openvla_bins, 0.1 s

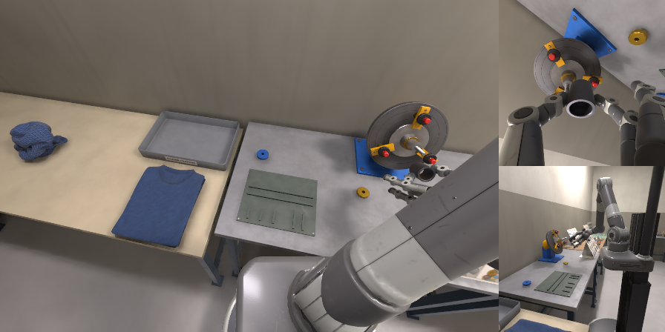R 541 26 702, 6 -50 87, -88 38 28, 41, tips 0 -35 175, 30 95 176, 0 30 178, -30 100 174. Base. Head 0 54. Camera 1694, 0 -59 -81

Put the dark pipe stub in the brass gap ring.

132 120 127 136 128 132 44 128 128 128 128 128 128 128 128 128 128 126 129 128 128 128 128 128
